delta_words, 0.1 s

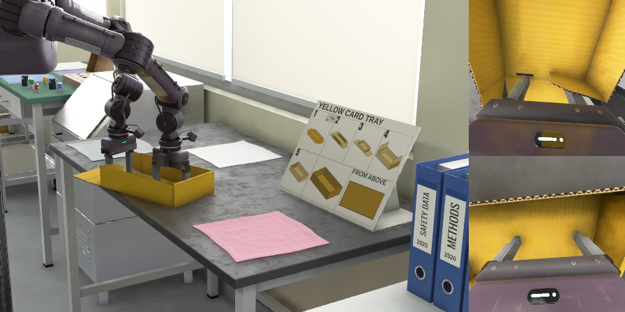R -189 708 2107, 0 100 0, 78 0 -63, 110. L -362 701 2230, 0 100 0, -63 0 -78, 70. Base. Camera 1523, 0 28 96, 100 0 0

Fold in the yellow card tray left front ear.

R down 9 tipaway 0 open 1 L right 17 near 22 tipaway 0 open 1 B500500500
